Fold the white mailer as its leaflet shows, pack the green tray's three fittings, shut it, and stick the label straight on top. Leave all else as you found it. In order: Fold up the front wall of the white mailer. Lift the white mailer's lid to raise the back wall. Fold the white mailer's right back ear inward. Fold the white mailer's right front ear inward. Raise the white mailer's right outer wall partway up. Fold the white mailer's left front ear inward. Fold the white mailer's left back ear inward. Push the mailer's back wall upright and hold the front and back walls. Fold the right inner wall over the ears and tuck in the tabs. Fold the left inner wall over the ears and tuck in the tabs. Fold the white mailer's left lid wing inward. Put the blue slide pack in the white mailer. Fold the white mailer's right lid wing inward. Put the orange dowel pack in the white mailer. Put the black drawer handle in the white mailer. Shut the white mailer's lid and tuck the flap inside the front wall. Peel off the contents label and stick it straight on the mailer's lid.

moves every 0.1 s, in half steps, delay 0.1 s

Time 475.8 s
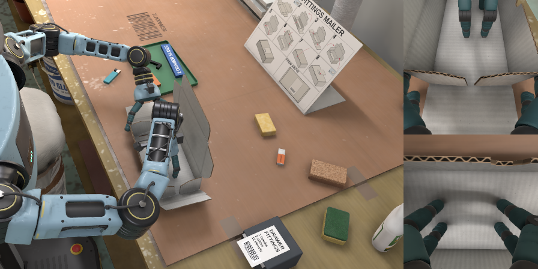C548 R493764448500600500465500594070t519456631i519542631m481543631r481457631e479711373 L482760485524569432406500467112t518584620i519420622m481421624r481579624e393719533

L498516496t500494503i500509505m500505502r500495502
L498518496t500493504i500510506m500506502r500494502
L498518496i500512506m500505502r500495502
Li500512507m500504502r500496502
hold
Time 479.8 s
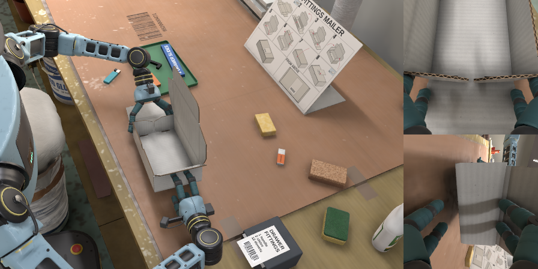C548 R505750420469526592492403524074t518457632i519546630m481547630r481457631e462726324 L482762486525569432406500466112t517579623i519422624m481433629r481567629e393719533

R481514541436498479500t500507499i500481500m500481500r500512499
R483518542432498477500t500508499i500482500m500482500r500513499
R481524541431498478500t500511499i500486500m500486500r500514498
R480528543431500478500t500501500i500507503m500507503r500497500
R481528541431500478500t500501501i500513505m500513505r500496501
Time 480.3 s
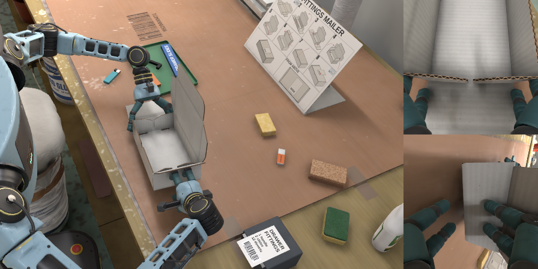C548 R504751422474560576481420556038t518467630i519521627m481521627r481472630e467718324 L482762488525569432406500466112t516580623i519420623m481432629r481567629e392719533

R484526538434498478500i500522506m500522506r500494501e552460567
R484524538434498478500t500503500i500524507m500524507r500501500
R499496502508500503500t500503500i500530508m500530508r500502500 L499500502500500500500
R498490499i500535507m500535507
R501492496527502508500i500539506m500539506
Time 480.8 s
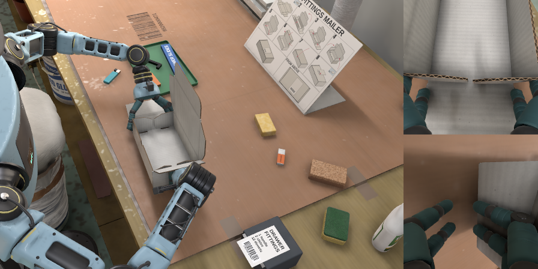C548 R504755424482583552473445579025t518469631i519511626m481511626r481470631e474711330 L482762489525568431406500465112t516580623i519421623m481432629r481567629e391719533

Ri500537503m500537503
Ri500536501m500535501
Ri500535500m500534500
Ri500535499m500534499
Rt500501500i500527501m500526501r500501500
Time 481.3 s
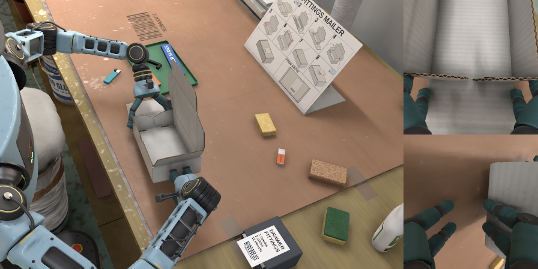C548 R505754422479576562476435572040t518470631i519526631m481526631r481471631e471713326 L482761491526567430406500465112t516580623i519421624m481432630r481567630e391718534

R492504514t500503500i500503501m500503501r500504500 L502506481508500503500
R493510512t500510498i500487497m500486497r500514497 L503508480512500504500
R494518511501498498500t500517495i500476492m500476492r500525492 L501508478516500505500
R496522505503498500500t500526490i500469484m500469484r500537483 L500508483520500507500
R499524502504500501500t500520492i500478489m500478489r500527487 L498508489520500507500
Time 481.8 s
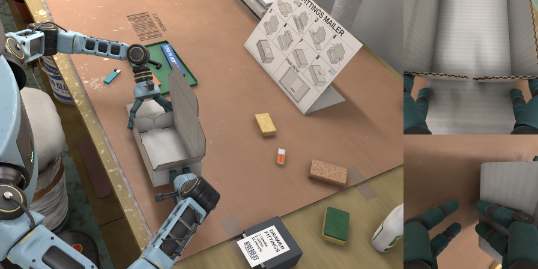C548 R504755423479576562476434572014t519480629i519510626m481510627r481482629e471714326 L482762489525570433406500466112t516579624i519422624m481433630r481567630e392718533

R497526500504500501500t500513496i500486494m500484493r500518492 L500508490520500507500
R498526503504500501500t500505500i500496500m500493498r500510497 L500510490520500507500
R498526503504500501500t500499502i500504504m500502502r500501501 L502512491520500507500
R499520504t500494503i500510506m500509504r500494503 L500512490518500506500
R498516506504500501500 L500514490516500505500
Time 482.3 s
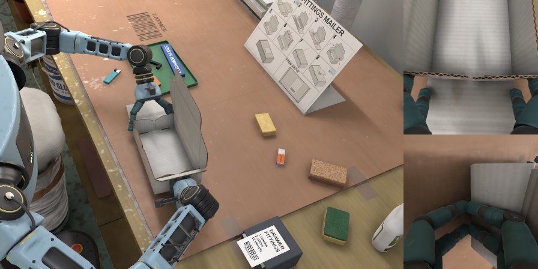C548 R504760423478572565477431569000t519489628i519502625m481503626r481491627e470717326 L482762489522578442406501466112t517579624i519422624m481434630r481566630e394717534

R503510492509500502500t500502500i500500501m500501501r500504499 L500514490514500505500
R510506467516500505500t500514494i500488493m500488493r500520490 Lt501491505i500515507m500500499r500499500
R522500434522500507500t500512495i500491495m500491495r500517492
R534490403525500506500t500502499i500501500m500501500r500505498
R534480403531500509500t500484503i500523505m500523505r500484503
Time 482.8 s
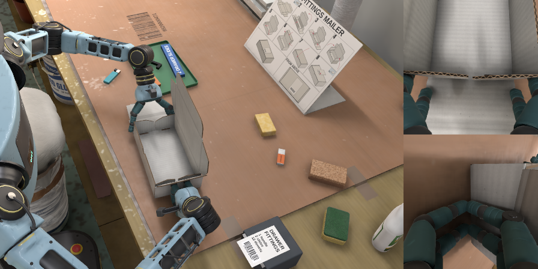C548 R505762419476566572479424562000t519490628i519501626m481502626r481491628e467719324 L482762488520582447406501466112t518579624i519422624m481434630r481567630e396717533

R524478425539500512500t500478503i500530505m500530505r500476503
R515478451544498515500i500526504m500525504r500478503
R511478466546498515500r500487501
R508482476536500512500t500498500 Li500514507m500501501
R506490485522500507500i500502500m500502500r500499500
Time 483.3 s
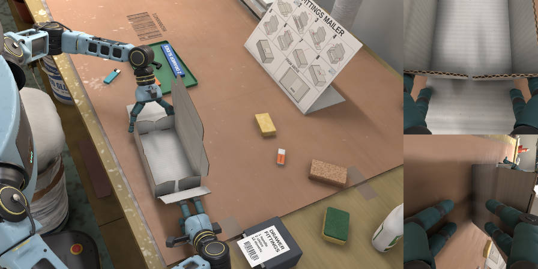C548 R510758405471541586486409539044t518469631i519529631m481529631r481470631e461721319 L482762488520582447406501466112t518579624i519422624m481434630r481566630e397717533

R502496494
hold
Ri500499500m500499500r500501500
hold
hold
hold
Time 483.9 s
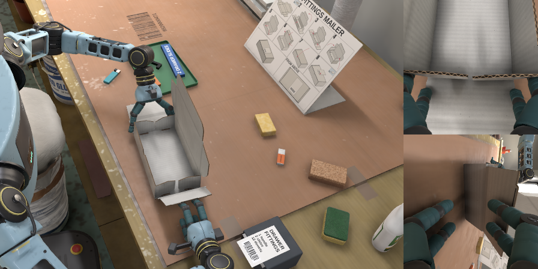C548 R511756403470532590489405530045t518469631i519530631m481530631r481470631e461723320 L482762488520583447406501466112t518579624i519422624m481434630r481566630e397717533

R498500499
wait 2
R497498500t500499500i500502500m500502500r500499500
R496496512t500497500i500504500m500504500r500497500 L499514494t500492503i500514506m500502500
R491492526497500500500 L499514492i500513506
R489490537496500499500 L501514488t500493503m500501500
R489488537496500499500 L501512488i500512506r501500500
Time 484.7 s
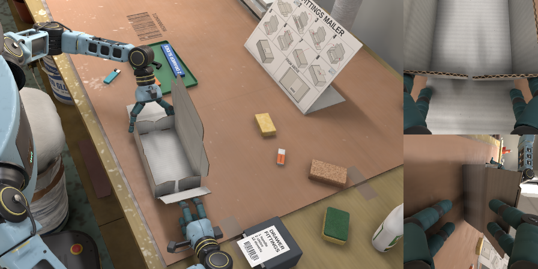C548 R510755405470532590489405530049t518467631i519533631m481532631r481468631e461723320 L482762488520583447406501466112t518578624i519422624m481435630r481567629e397717533

R492490527 Lt500494504m501500500
R498494513498500499500 Li500511506r500501500
Lm500499500
R500500500 Li500510505
hold
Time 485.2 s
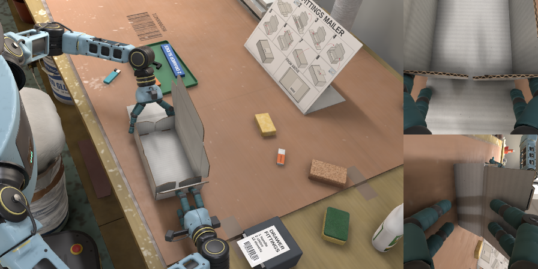C548 R509754410470534589489406532051t518467631i519533631m481533631r481467631e461723321 L483762487520583447406501466112t517579623i519422624m481434630r481567629e397718533

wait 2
R500498500 Lt500494503i500509504m500499499r500502499
R498494506 Lm500498499
R494492518504500501500t500495500i500505500m500505500r500495500
R489496534520500507500m500506500 L499512494
R483500550534500511500t500495500i500507500m500508500r500494500e497536533 Li500508505
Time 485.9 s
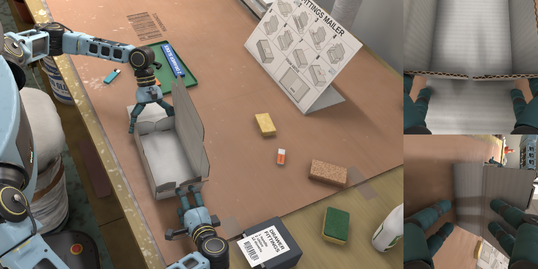C548 R508753411470534589489406532052t518466631i519534631m481534631r481466631e461723321 L483762487520583447406501466112t517579623i519422624m481434629r481567629e397718533

R477492563527500508500t500492500i500512500m500513500r500491500e501528531 Lt501495503
R475484569509500502500i500509500m500513500r500493500 Lm500498499
R480482553i500506500m500512499
R488490529496500499500i500501500
Rm500501500
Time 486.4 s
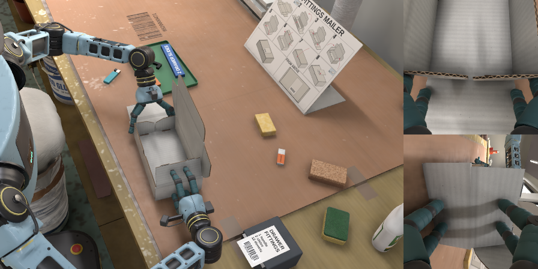C548 R504751424469522592492402520073t518455631i519545631m481549631r481456631e462727326 L483762487520583448406501466112t518579623i519421624m481433629r481567629e397718533

Rt500501500m500496500
Rm500495501
hold
R497500508492500497500t500502500i500497500m500496500r500504500 L496512495
R496500512476500492500t500504500i500494500m500495500r500506500 L492512494502502501500
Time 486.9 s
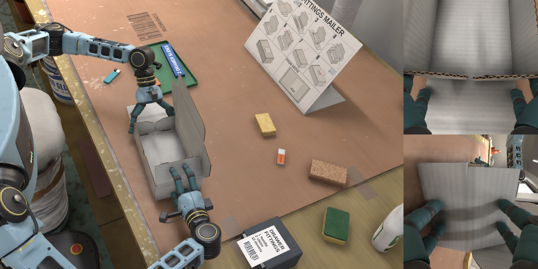C548 R504751424469523592492403521074t518454631i519544631m481546631r481455631e462727326 L483762487520583448406501466112t518579623i519421624m481433629r481567629e397718533

R495502516464500488500 L490512493502504501500
R494504518457500487500t500504500i500494500m500495500r500506500 L489512494
R492504517455500486500t500504500r500506500 L494512495502504501500
R492506517454500485500 L497512498r501504498
R495506514462500487500t500504500i500495500m500496500r500506500
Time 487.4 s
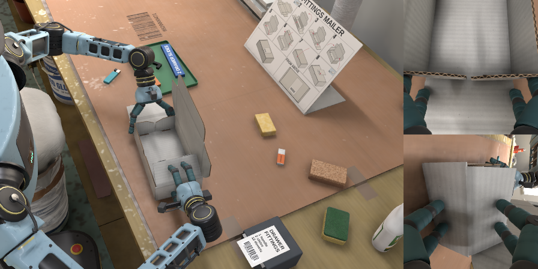C548 R503751426471546584485411543067t519457631i519541631m481542631r481458631e466721325 L482762487519583447406500466112t518578624i519419623m481432629r481566630e397718533

R497504508476500492500 L498512496
R499504504
hold
R499502502498500499500
hold
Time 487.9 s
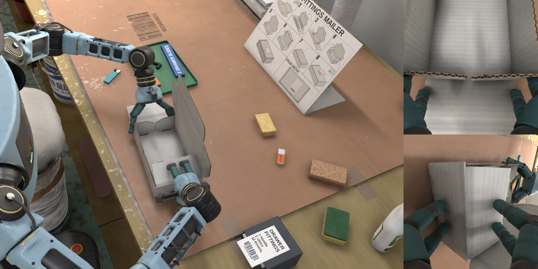C548 R503752427474561575480421558062t519459631i519538631m481539631r481460631e469718327 L482762487519583447406500466112t518578624i519419623m481432629r481566629e397718533

Ri500499500r500503500
R499502502498500499500t500503500i500497500m500498500r500505500 L497510498t500497502i500508505r501503499
R498504503491500496500t500506500i500493500m500494500r500510500 Lt500499501i500503502r500501500
R496506505480500493500e516480509 L497508498t500501499i500499499m500499500
R496510509467500490500i500493500 Lt500503498i500496498m500496500r500504500
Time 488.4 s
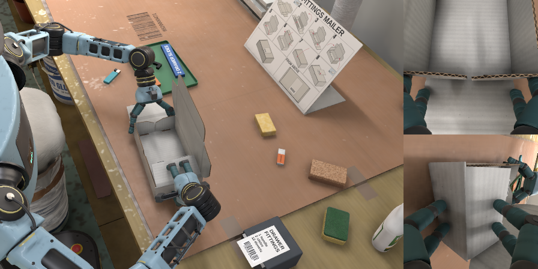C548 R503753427475562574479422559061t519461631i519537631m481539631r481461631e469717327 L482762487519583447406500466112t518579624i519419623m481432629r481566629e397718533

R494512511458500486500 Lt500505497i500494497m500494499r500506499
R493516512450500483500 Lt500507496i500491494m500482489r500520489
R493518512446500482500r500505500 L497508498t501506496i500491492m500481487r500522486
R494520511443500482500 Li500492492m500482486r500523484
R497520508444502481500m500499500 Lt501499500i500500499m500510506r500493504
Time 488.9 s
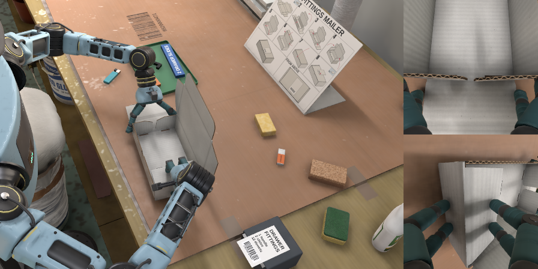C548 R502755429482583553472445578051t519465631i519532630m481534631r481467631e475711333 L482763486518583447406500467112t518587619i519408615m481419623r481578624e397718533

R498520503444502481500 Lt500495504i500506505m500519511r500481511
R499520502443502479500 Lr500481511
R500520497440500480500t500507499i500493499m500492499r500508499 Lm500512506r500487507
R500518497441500478500e520468590 Lm500510504r500491504
R501512496453500482500t500507500i500493500m500492499r500507499
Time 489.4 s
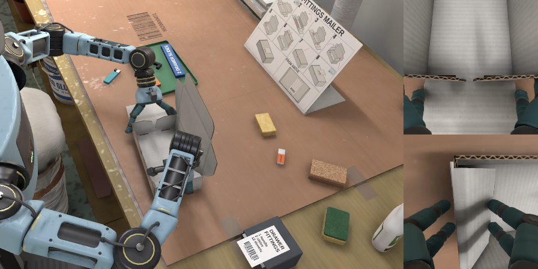C548 R502760429495599515468484593046t519467631i519529630m481532631r481470631e481705348 L482763487518583447405500468112t519586620i519409616m481426627r481573627e397718533

R501506496465500486500t500505500i500494500m500494499r500507499
R501504496474500491500t500505500i500495500m500495499r500507499
R500506497478500493500t500505500i500494500m500495500r500507500 Li500501501
R501504498485500494500t500505499i500494499m500494499r500507499
R500502497492500497500t500506499i500492499m500493499r500509498
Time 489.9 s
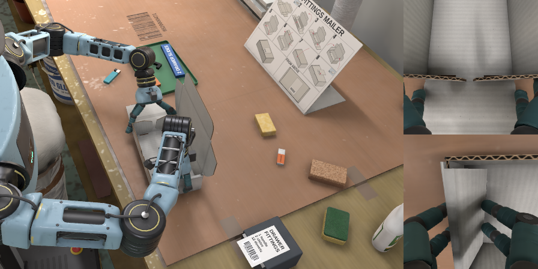C548 R503761428504599489468512594028t519476630i519521629m481522629r481478630e483701360 L482763487518583447405500468112t519585620i519409616m481426627r481573628e397718533

R501498496509500502500t500507498i500491498m500492498r500511497
R500496493524500508500t500507499i500491498m500492498r500512497
R502494491545500517500t500507498i500490497m500492498r500513496
R501492488562500521500i500489497m500491498r500514496
R501492488572500524500t500507498i500488496m500491497r500514495
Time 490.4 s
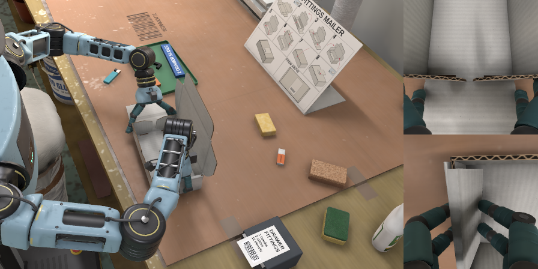C548 R503761428501600496468504595020t519481630i519517629m481517629r481481630e483702355 L482763487518583447405500468112t519585620i519409616m481427627r481573627e397718533

R502494487570500523500t500507498i500487495m500490496r500515495
R502496491549500515500t500508498i500487495m500489496r500515495
R501500496521500506500i500486494m500489495r500516494 Li500502502
R496502505478498493500t500507498i500485493m500488494 Lt501497501
R496506509445498483500i500486493m500488494r500515494e530466583
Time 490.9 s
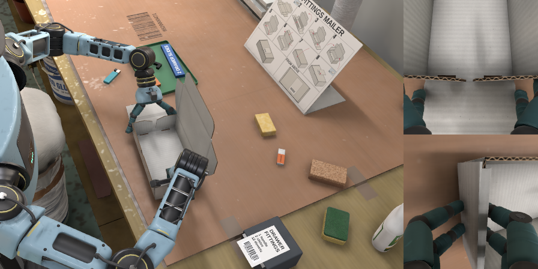C548 R503760426489593535470463588010t519485628i519512629m481513628r481486628e478709338 L482763487518583447405500467112t518585620i519408615m481427627r481573628e397718533

R493508512422500474500t500507498i500486493m500489495r500515494e536454622
R496510512417500470500t500507497r500517492 Lt500498502i500504503r500491504
R496514509422500471500t500508497r500518492 Li500503503
R497516508434500475500t500509496m500493497r500519491
R498514506456500485500t500510496i500490495m500493497r500521490
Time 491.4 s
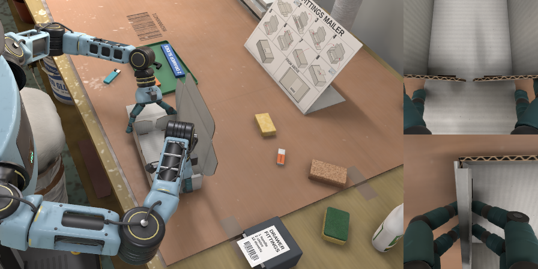C548 R503762427505599485468516593004t519486628i519506626m481506625r481486628e483701363 L482763487519583448405500467112t519584620i519408615m481427627r481573628e397718533

Rt500511495i500490495r500522488 Li500504503m500509504
Rt500512495i500487494m500489495r500523488 Li500505504
R500510500497500498500
Rt500514494i500486493m500488495r500525487
Rt500515493i500486492m500488494r500526485 Li500502502
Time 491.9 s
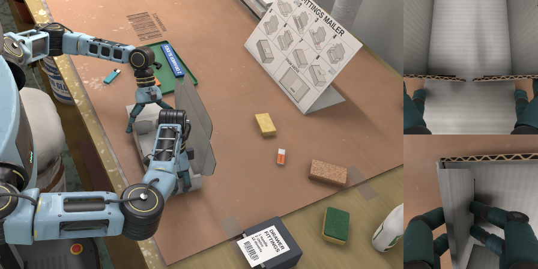C548 R503762427510595471469530590003t519485628i519505624m481505624r481486629e482701369 L482763487519583447405501467112t519584621i519409616m481427627r481572628e397718533

Ri500485491m500487493r500528484 Li500502501m500510504
R498506499508498503500t500508497i500492497m500493497r500515494 L501500496
R497500500521498508500t500500501i500500501m500501500r500499500 L498494496t501498501
R498494499530498510500t500498500i500502500m500502500r500498500 L498492496
R498490496530498510500t500497500i500504501m500505501r500497500 Lr500491504
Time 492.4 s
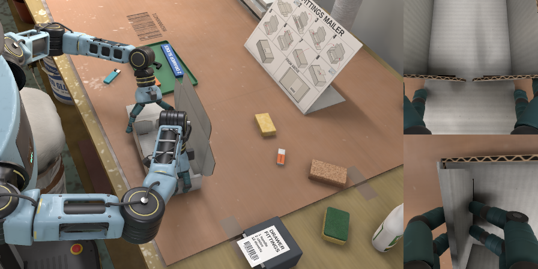C548 R503762427508597477468524592005t519483629i519505625m481505624r481483629e483701367 L482763487518583447405500468112t519583621i519411617m481429628r481572628e397718533

R499478494528500509500t500501499i500501499m500501500r500502499 Lt500498501i500502502r500491503
R500456493530500510500 Lt500498501i500503502m500507503r500491503
R500450493526500509500t500496502i500507506m500508507r500497501 Lt500498501i500503503
R499464494516500505500m500508507 Lt500496502i500505504m500507503r500491504
Ri500506506m500506506 Li500506504
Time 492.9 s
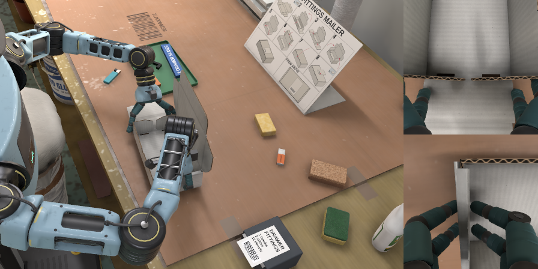C548 R503755427501600499467501594017t519478631i519511629m481512629r481479630e483701353 L482762486518583447405500468112t519580622i519412619m481434630r481566630e397718533

Ri500500503m500499502 Lt500493504i500510506m500505502r500494502
Ri500497501m500496501 Lt500495502i500508504m500510503r500489503
Ri500495500m500495500 Lt500495502m500510503r500489503
Ri500494500m500495500
Ri500495500m500494500 Lt500497502r500492502
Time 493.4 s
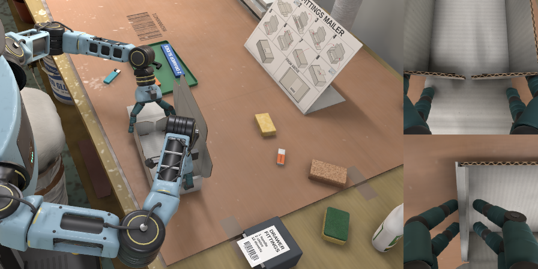C548 R503755427501600500467501594017t519477631i519510631m481510631r481478631e483701353 L482762487518583448405500467112t519576624i519417621m481438632r481562632e397717533

Ri500495500m500494500
Rt500511497i500486493m500485493r500515496
Rt500505500i500498500m500498500r500504501 Lt500498501i500503502m500506502r500495501
Rt500502501r500498501 Lt500499500i500501500m500504501r500498500
Rt500509497i500486493m500486493r500514495 Lt500501500m500503501r500499500
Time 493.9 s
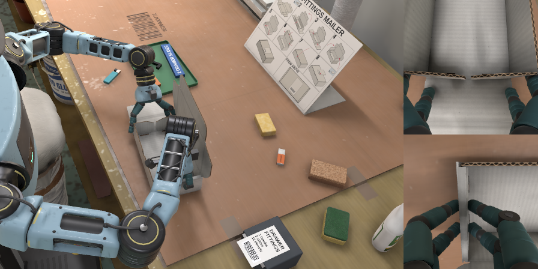C548 R503755427501600500467501594008t519480631i519504631m481504631r481479631e483701353 L482762487518583448405500467112t519576625i519417621m481438632r481560632e397717533

Rt500519491i500471480m500471480r500530485 Li500500499m500502501r500499500
Rt500526486i500464470m500464470r500539476 Lr500501500
Ri500466471m500466471 Li500498499m500501500
hold
Lt500500499
Lm500499500
Li500501501
L498496499t500501500m500497499r500503499
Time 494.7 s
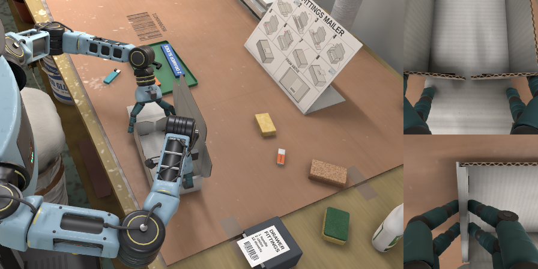C548 R503755427501600500467501594003t519482630i519501630m481501630r481482630e483701353 L482762487518583448405501467112t519578624i519416620m481438631r481562632e397717533

L498484499t500504498i500499500m500489495r500512495
R504498485 L495476506t500508496i500498499m500479489r500522489
R511498463 L491472518t500508495i500497498m500478488r500522487
R517498440 L488476529t500490506i500499499m500510503r500489503
R523498427e492492441 L487482530t500490506i500499499m500515507r500485507
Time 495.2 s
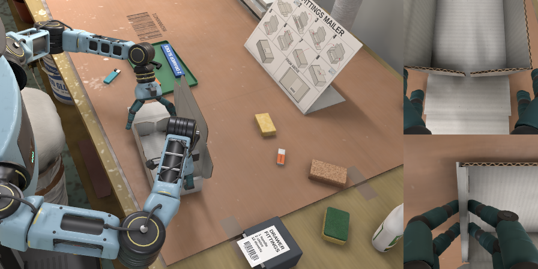C548 R504755425501600500467501594003t519482630i519501630m481501630r481482630e483701351 L481759488518583448405500467112t519585620i519414619m481421624r481579624e396716534

R521498428e491490446 L488486529502510494500t500490506m500508505r500487508
R517498440 L488488526503526482500t500488506m500508503r500493503
R510498460 L489488524505540474500t500488505m500515502r500485501
R506498479 L489488524505548466500t500489504m500509502r500486501
L491486526507550465500t500489501m500514501r500488500
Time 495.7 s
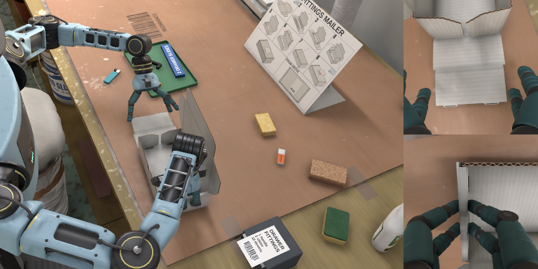C548 R508755412501600500467500594003t519482630i519501630m481501630r481482630e481699340 L479755495519582446402511482112t519565630i519414619m481439631r481559631e392713536

L489486524507550465500t500487500m500512500r500489500
L491484526508550463500t500488500m500512500r500488500
L492482521506550462500t500488500m500512500r500488500
L494478515506550462500t500488500m500512500r500489500
L496474505506550462500t500488500m500510500r500495500
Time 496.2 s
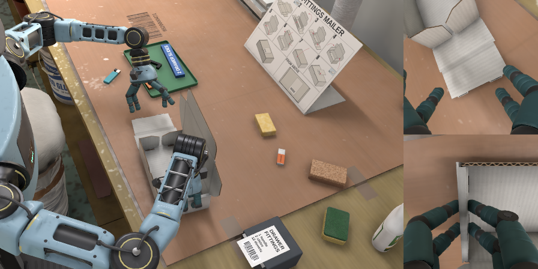C548 R508755412501600500467501594003t519482630i519501630m481501630r481482630e481699340 L478753500520580443407534516112t519549631i519414619m481453631r481543631e390712537

L500478497509550462500t500495500m500505500r500496500
L503490490509550462500t500495500m500504500
L502506487507550460500t500496500i500506504m500506500r500493500
L501518488507548460500t500486498i500519510m500521496r500479496
L500526493507548460500t500499500i500511507m500501500r500500499
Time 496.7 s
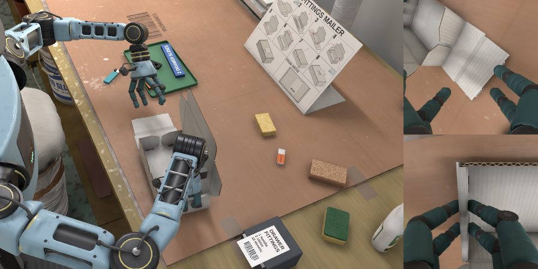C548 R508755412501600500467501594003t519482630i519501630m481501630r481482630e481699340 L478750499521577440436557551104t519536631i519416620m481465631r481534631e390713536

L499528494509548459500i500510506m500495500r500505500
L498530496508542463500i500510506m500490501e501512496
L498530496506534469500i500510505e501510496
L498526496504522481500i500511503
L498522496503512490500i500510501
